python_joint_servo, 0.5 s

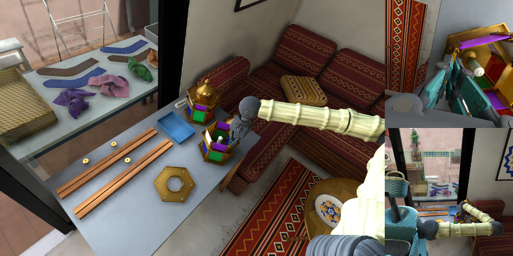R joints 106 89 61 121 -97 -78 -64, 529 -522 165, -1 0 -100, 99 12 -1, 2. Torso joints 759. Base. Camera 278 83 948, 42 -48 -77, -63 -76 13
arm.servo_j([1.843, 1.551, 1.058, 2.104, -1.688, -1.368, -1.124])
arm.gripper.move(0.002)
torso.move(0.759)
base.move(0.000, 0.000, 0.000)

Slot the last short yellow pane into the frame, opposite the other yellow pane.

arm.servo_j([1.838, 1.547, 1.047, 2.104, -1.705, -1.355, -1.118])
arm.gripper.move(0.000)
